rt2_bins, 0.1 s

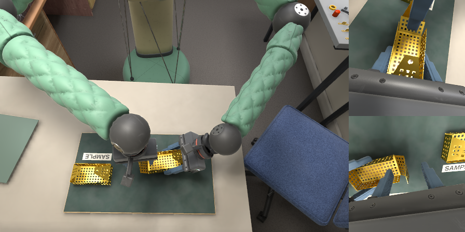R 950 -121 74, 0 -2 -100, -1 -100 2, 60. L 949 -35 39, 0 -77 -64, -100 0 0, 58. Camera 1158 -60 723, -47 9 -88, 14 99 3

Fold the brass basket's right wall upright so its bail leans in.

0 128 130 127 136 128 128 115 128 128 128 128 128 128 124
